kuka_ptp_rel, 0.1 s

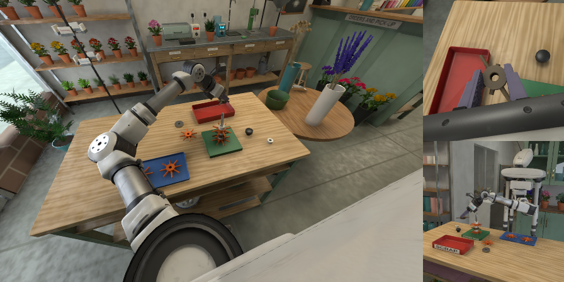R joints -29 87 72 95 86 64 7, 796 -302 190, 21 -67 -71, -95 -31 1, 34. Torso joints 631. Base. Camera 243 -28 561, 62 -24 -75, -36 -93 0

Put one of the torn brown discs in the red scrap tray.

PTP_REL {A1 2.90, A2 -0.40, A3 0.40, A4 -5.26, A5 -0.23, A6 -0.54, A7 2.98}
GRIP(23.8)
